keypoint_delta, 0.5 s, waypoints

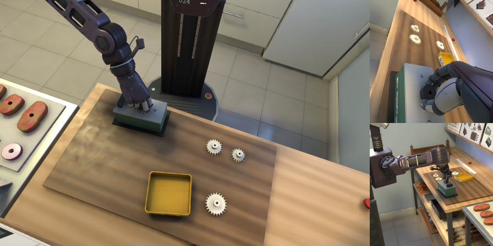R -75 567 365, 0 100 1, 61 1 -79, 23, tips 12 22 104, 20 58 105, 4 58 106, -8 36 47, -18 35 43. Base. Camera 665, 8 88 47, 100 -9 0

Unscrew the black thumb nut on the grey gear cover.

R501501500504499522493499479t501491500i500508500m500509500r500498502l500500502 B500500500
